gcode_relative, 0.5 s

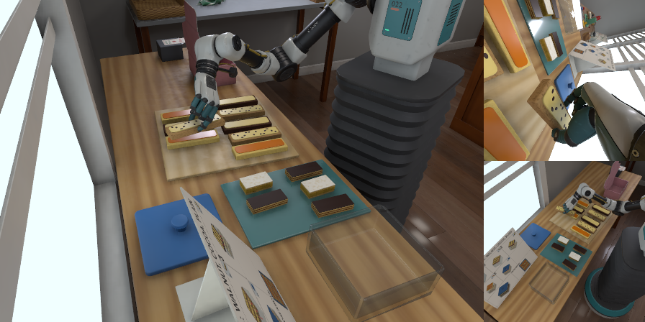R 558 -323 127, 55 -16 -82, 28 96 -1, 31, tips 15 14 124, 15 76 125, 6 44 68, -10 41 61, -21 40 55. Base. Camera 1083 392 647, -56 -57 -60, -71 71 -1

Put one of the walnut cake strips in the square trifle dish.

G91 G1 X-0.6 Y-1.9 Z4.5 A0.2 B-0.2 C20.2 S15.7
